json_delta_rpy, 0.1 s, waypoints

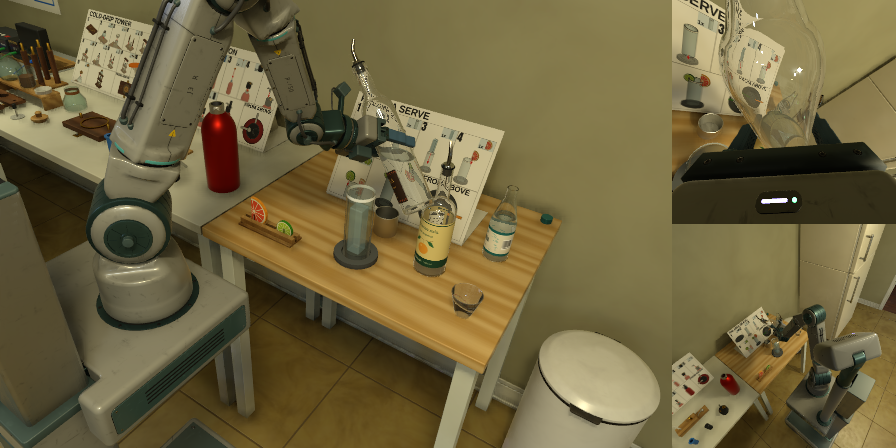R 575 -179 303, 78 -50 -38, -16 -75 65, 68. Base. Camera -302 -602 774, 69 44 -57, 57 -82 4

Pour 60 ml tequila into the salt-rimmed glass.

{"arm": {"position": {"x": -32.4, "y": -58.7, "z": -30.0}, "rotation": {"roll": -9.2, "pitch": 0.8, "yaw": -1.5}, "grip": 0.47}, "base": {"forward": 0.0, "left": 0.0, "turn_left": 0.1}}
